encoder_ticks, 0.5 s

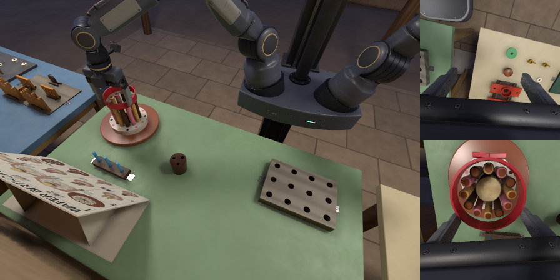R joints 39 33 -23 69 2 63 -60, 357 -642 171, 0 0 -100, -5 100 0, 104. L joints 17 3 -15 104 -18 64 -25, 330 438 265, 0 0 -100, 0 100 0, 110. Torso joints 578. Base. Camera 813 -169 659, -61 -16 -78, -28 96 3
2490,2425,1787,2829,2067,2769,1364,104,2239,2076,1882,3230,1840,2778,1767,110,578,0,0,2048

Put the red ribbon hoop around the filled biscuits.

2509,2466,1796,2846,2078,2711,1357,101,2239,2076,1882,3230,1840,2778,1767,110,578,0,0,2048
